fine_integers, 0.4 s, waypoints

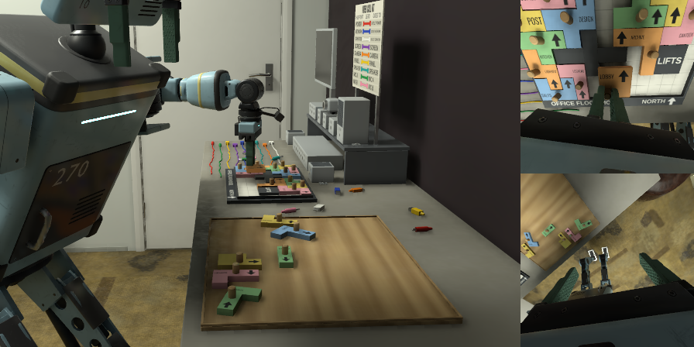R 411 -232 414, 0 0 -100, 0 -100 0, 110. L 212 609 75, 0 0 -100, 19 -98 0, 12. Base. Camera 831 -895 444, -35 90 -24, 93 36 0
41084,-23247,41400,-31415,1,-36,11000,21223,60946,7501,-31266,-2940,-34,1154,0,0,0

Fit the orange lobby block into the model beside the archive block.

41084,-23244,41396,-31414,1,-33,11000,21091,60972,5251,-31349,-2949,-60,0,5,-8,-1
